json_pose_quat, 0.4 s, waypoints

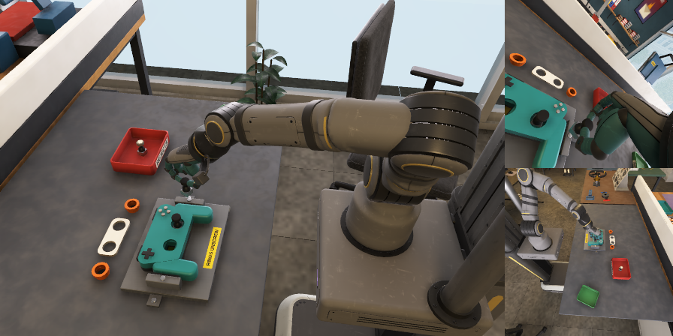R 465 1 982, 0 -1 -100, 93 -38 1, 6, tips 14 25 91, 15 50 92, 6 37 53. Base. Camera 263 524 1560, 8 -71 -70, -99 -13 1
{"arm": {"position": [0.465, 0.001, 0.982], "rotation": [0.005, 0.830, 0.558, -0.002], "gripper": 0.006, "thumb": [0.014, 0.025, 0.091], "index": [0.015, 0.050, 0.092], "middle": [0.006, 0.037, 0.053]}, "base": [0.000, 0.000, 0.000]}

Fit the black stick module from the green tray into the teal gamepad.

{"arm": {"position": [0.476, 0.109, 0.979], "rotation": [0.001, 0.685, 0.728, 0.000], "gripper": 0.000, "thumb": [0.015, 0.036, 0.086], "index": [0.017, 0.039, 0.086]}}
